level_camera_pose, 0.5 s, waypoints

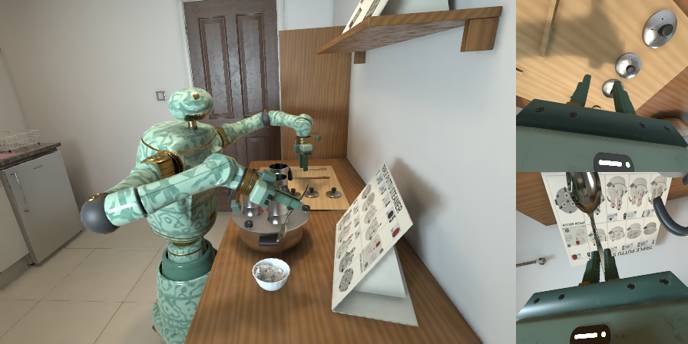R 78 321 656, 87 49 2, -2 0 100, 10. L 195 440 1283, 0 100 0, 21 0 -98, 40. Base. Camera 1388, -2 33 94, 100 6 0
R519580414587549502498500600010 L549610571500600500521500402040 B500500500

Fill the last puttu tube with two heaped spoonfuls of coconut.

R521595410587549501499500600000 L549610571499600499522500402040 B500501500
